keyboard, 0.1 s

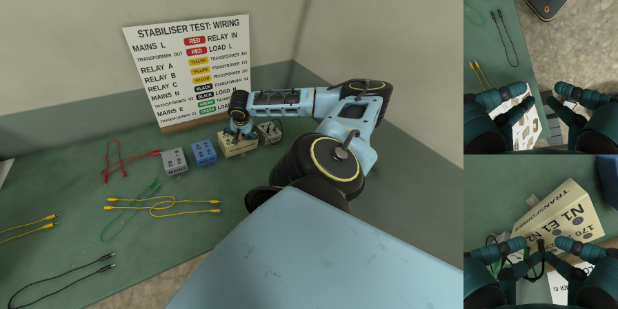R 46 516 541, 9 92 38, -96 -2 30, 33, tips 19 -24 109, 19 24 109, -19 11 128, -19 -5 126. L -522 288 -132, 0 100 0, 17 0 -99, 32, tips 19 24 109, 19 -24 109, -19 -17 131, -19 16 131. Base. Head -57 50. Camera 619, 0 77 64, 100 0 0

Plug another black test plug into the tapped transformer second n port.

R> r4 s1
